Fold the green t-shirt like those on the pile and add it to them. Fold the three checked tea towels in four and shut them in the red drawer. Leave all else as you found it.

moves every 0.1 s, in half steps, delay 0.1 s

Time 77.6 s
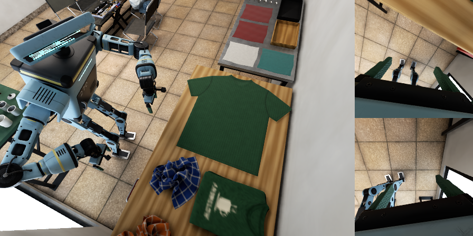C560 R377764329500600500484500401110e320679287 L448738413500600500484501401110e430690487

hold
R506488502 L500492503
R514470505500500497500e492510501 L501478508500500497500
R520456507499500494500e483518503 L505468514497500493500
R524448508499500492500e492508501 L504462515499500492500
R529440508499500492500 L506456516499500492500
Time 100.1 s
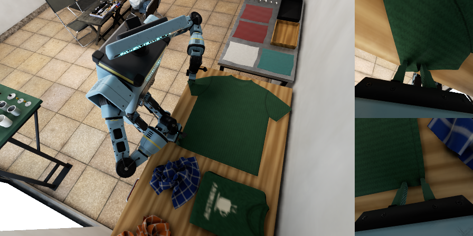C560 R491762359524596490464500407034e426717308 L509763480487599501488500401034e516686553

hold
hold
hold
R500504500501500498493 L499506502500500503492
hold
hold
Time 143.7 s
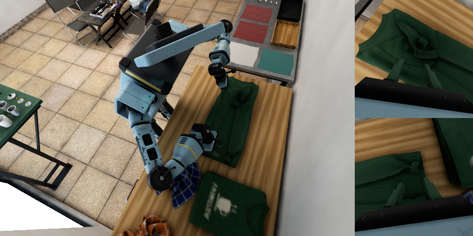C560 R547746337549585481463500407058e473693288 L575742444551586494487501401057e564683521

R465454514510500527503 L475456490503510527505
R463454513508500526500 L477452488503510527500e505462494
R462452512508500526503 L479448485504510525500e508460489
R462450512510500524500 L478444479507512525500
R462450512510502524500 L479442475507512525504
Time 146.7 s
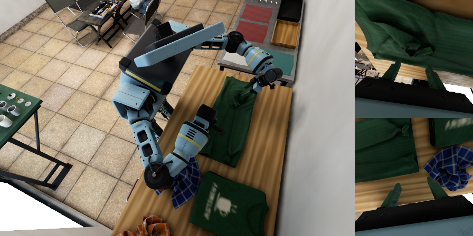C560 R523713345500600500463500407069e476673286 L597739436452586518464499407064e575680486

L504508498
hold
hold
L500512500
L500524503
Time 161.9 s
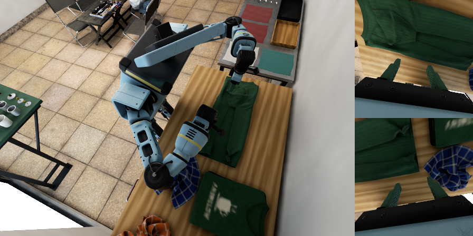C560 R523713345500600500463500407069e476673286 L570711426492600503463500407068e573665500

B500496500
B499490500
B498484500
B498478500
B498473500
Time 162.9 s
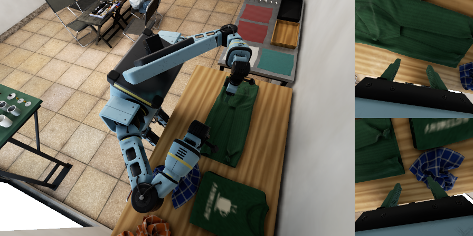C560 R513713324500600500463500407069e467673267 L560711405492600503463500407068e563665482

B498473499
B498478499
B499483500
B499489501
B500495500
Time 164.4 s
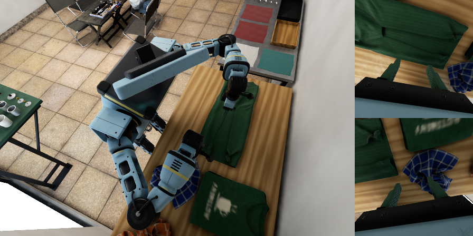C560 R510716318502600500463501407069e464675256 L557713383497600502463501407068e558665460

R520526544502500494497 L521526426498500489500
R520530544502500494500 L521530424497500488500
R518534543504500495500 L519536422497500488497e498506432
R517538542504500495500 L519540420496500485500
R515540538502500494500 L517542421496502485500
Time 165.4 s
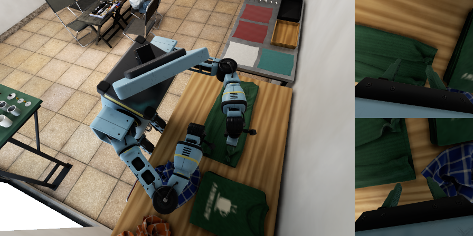C560 R518738339510599503463507407066e481687267 L566735342520598499464507407065e555673421

R506550522501500496500 L506558447498502489500
R504548518 L503556451498502489500
R505546514501500498500 L502554457497500490500
R503540510502500497500 L500548466497500493500e477522464
R501534508 L502540474497502493500e481516472
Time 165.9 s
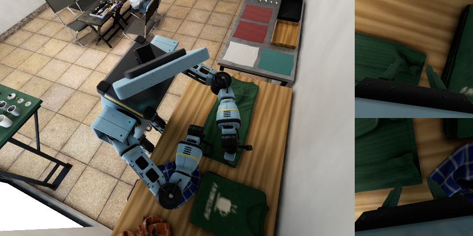C560 R520751345512599504463508407066e483696272 L567750329529596497464508407065e547682407

R501520506 L500524483
hold
hold
hold
R501506498 L502506501
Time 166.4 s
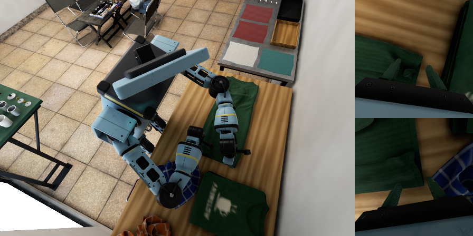C560 R520755346513599504464509407066e482698273 L567754326532595496463508407065e545684403

R501514498 L504514501
R501518498 L506520499
R501520498 L504522498
R501522498 L504522501
R503522500e502504501 L504522501
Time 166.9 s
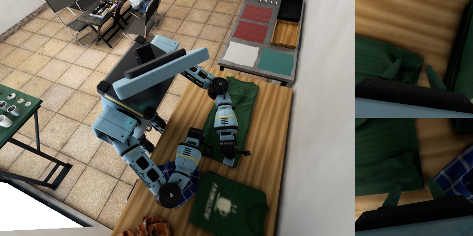C560 R520759345513599504463509407066e481700273 L568759325531595496463508407065e544687402

R503518500 L503520500
R503514500 L503516500
hold
R500506500 L501502498
hold
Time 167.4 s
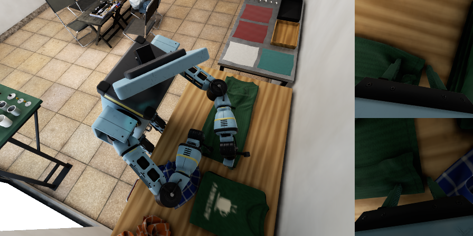C560 R521762345513599504463508407066e482701273 L569763326532595496463508407065e543690402

hold
L500504500
L502508501
hold
hold
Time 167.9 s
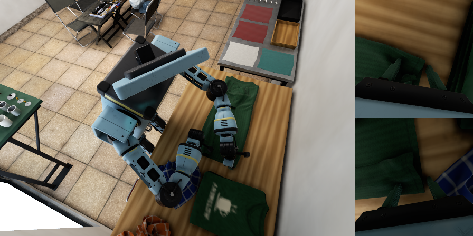C560 R521762345513599504463508407066e482701273 L569763325532595496463508407065e543690401

R500506503503500500491 L502506501503498500491
R502506504503500500483 L502506504503498500483
R503506510 L504506508504500498500
R505504511506500499490 L506506512504500498490
R505504514507500497500 L506506512
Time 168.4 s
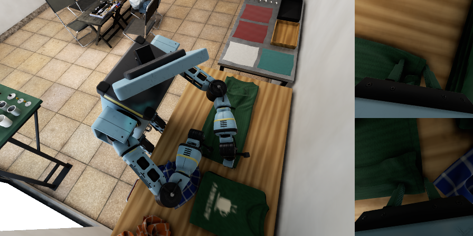C560 R521762345513599504463508407043e482701274 L568763325532595497463509407042e542690401

R505504511507500497490 L506506509506500499490
R505506511507500497490 L506506509507500497500
R504504508507500497491 L506506509506500499493
R503506510507500497500 L506506512506500499500
R506506512508500496490 L505506511507500497490
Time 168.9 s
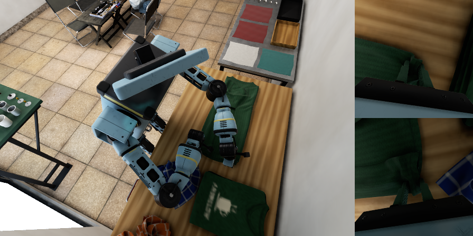C560 R522762347514599508463513408023e481702273 L569763327533594500463513408024e542690401

R505506511508500496490 L506506509507500497490
R504506508507500497490 L504506508506500499494
R503504507507500497494 L504506508507500497500
R504504508507500497494 L504506508507500497495
R504504508507500497495 L504506508507500497495
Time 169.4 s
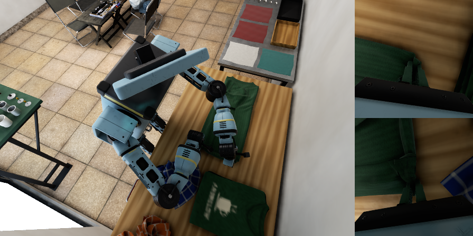C560 R522762349517598514464519409008e480703273 L570763329535593506464519409006e541690400

R504504505507500497500 L505506506
R502506504 L504506505504500498500
hold
hold
hold
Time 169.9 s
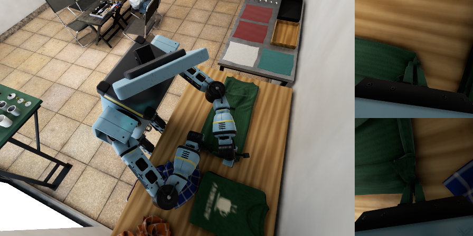C560 R523762349518597517464522409007e478704272 L570763330537592509464523410006e540689398

R503488507500500500500 L504486505499498502500e508484506
R506468509499500502500 L504466508496500502500
R507450510496500502500 L507450510496500502500
R505442514494500501500 L505442514496500502500
R508438516493500503500e536462519 L508436516496500502500
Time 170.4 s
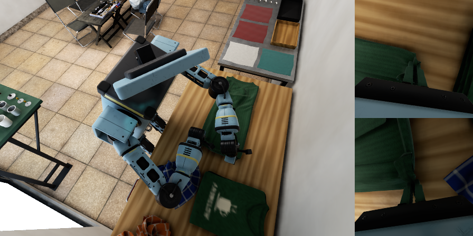C560 R524754352517597515464520409007e481701273 L571755332536593507464520409006e544685402

R512434521493500503500e543458526 L510434520493500503500
R515436523490500503500e545458533 L514434522490500503500
R517436527489500505500 L517434527489500505500
R521436530488500506500 L521436530488500506500
R521440532488500506500 L521442532488500506500e523468556
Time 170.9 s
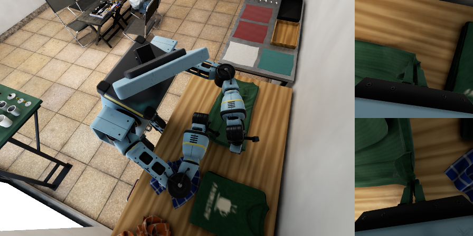C560 R527736358514599507464512407007e493690281 L575736338533594499463512408006e552675413

R523446534488500503500 L523446534489500505500
R521454532490500503500 L523452534489500505500
R521460530490500503500 L522460531492500504500
R518468523493500503500 L520468527493500503500
R509482514496500502500 L511484515
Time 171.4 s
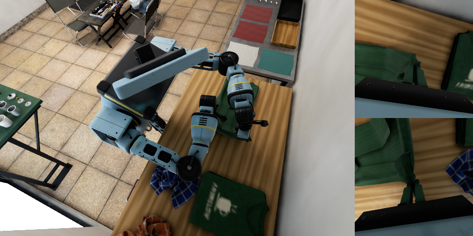C560 R533723367510599497464501407007e504680295 L581723347529595490463501407006e557668428

hold
L500500497
hold
L500500500
B500503500
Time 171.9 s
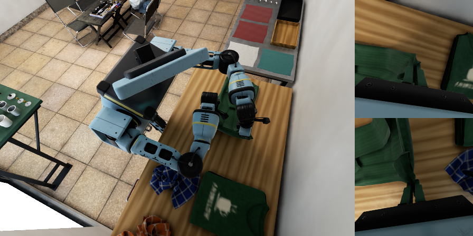C560 R534721368510599496464500407007e505678298 L582722348529595489463500407006e557668431

B500507500
B500512500
B500517500
B499521500
B499525500
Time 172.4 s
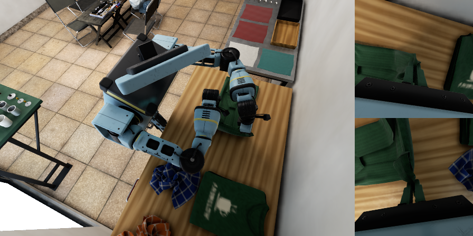C560 R536721373510599496464500407007e507678302 L584722354529595489463500407006e559668435

B499529500
B499532500
B499534500
B499535500
B499536500
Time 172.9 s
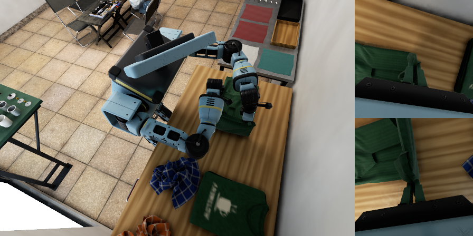C560 R542721390510599496464500407007e512678318 L590722370529595489463500407006e565668451

B499536500
B500535500
B500534500
B499532500
B499529500
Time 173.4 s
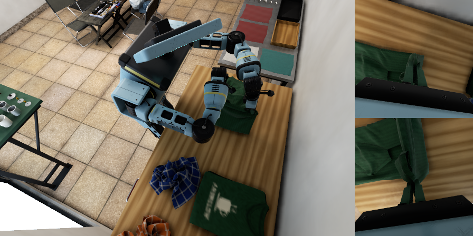C560 R549721408510599496464500407007e519678336 L597722388529595489463500407006e572668469

B499525500
B499521500
B500517500
B500513500
B500507500
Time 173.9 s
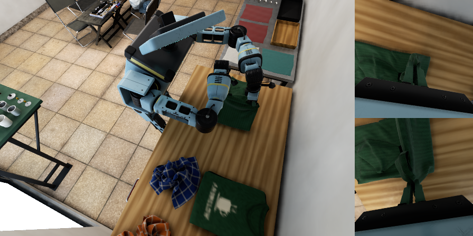C560 R553721420510599496464500407007e524678349 L601722400529595489463500407006e576668482

hold
B500501500
hold
B500502500
B500504500
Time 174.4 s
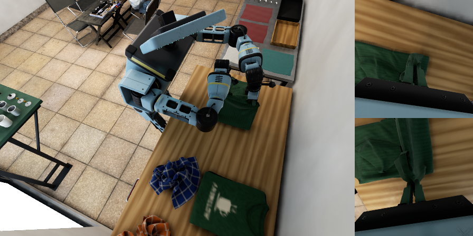C560 R554721421510599496464500407007e525678350 L602722401529595489463500407006e577668483

B500505500
B500505500
B499506500
B499507500
B500507500
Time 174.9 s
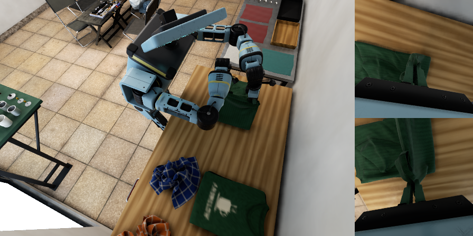C560 R555721423510599496464500407007e526678353 L603722403529595489463500407006e578668486

B500508500
B500509500
B500509500
B500509500
B500510500
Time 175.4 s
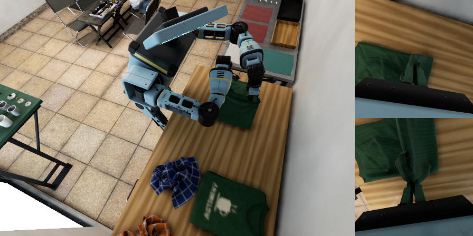C560 R556721428510599496464500407007e527678357 L604722408529595489463500407006e579668490

B500510500
B499510500
B499510500
B500511500
B500511500
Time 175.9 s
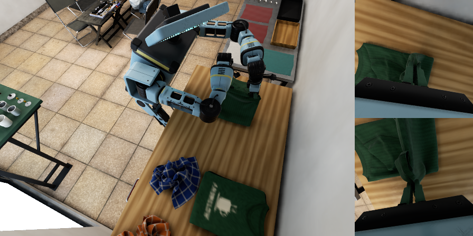C560 R558721433510599496464500407007e529678362 L606722413529595489463500407006e581668495

B500510500
B500510500
B500510500
B499510500
B499509500
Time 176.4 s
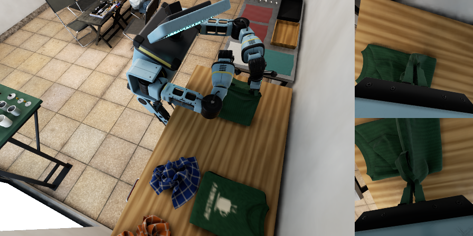C560 R560721438510599496464500407007e531678368 L608722419529595489463500407006e583668501

B500508500
B500508500
B500508500
B500507500
B500506500
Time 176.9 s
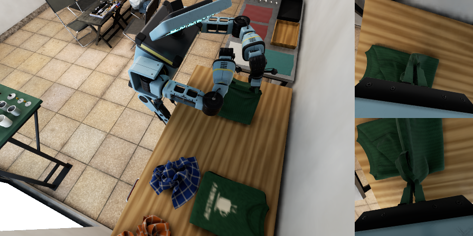C560 R562721443510599496464500407007e533678372 L610722423529595489463500407006e585668505

B500505500
B500505500
B500504500
B500503500
hold
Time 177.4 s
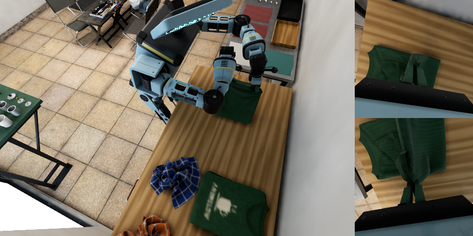C560 R563721445510599496464500407007e534678375 L611722426529595489463500407006e586668508

hold
hold
hold
hold
hold
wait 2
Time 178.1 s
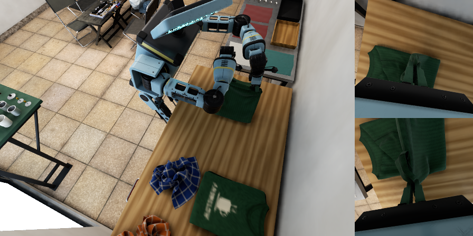C560 R563721445510599496464500407007e534678375 L611722426529595489463500407006e586668508

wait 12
R507504515494500501500 L507504515496500499500
R515510531490500500500e518478543 L515508531488500499500
R520512544487500501500e522464558 L521512542486498499500
R520512547486500502500e522474568 L523512544484498498500
R520512541486500502500 L521512540484500498500
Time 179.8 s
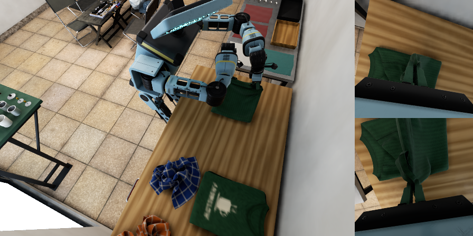C560 R566724453509599489464493407007e537674384 L614724432530594481464493407006e588670517

R517510532490500500500 L515510533488500499500
R509504519494500498500 L509504519493500500500
hold
R500500500
hold
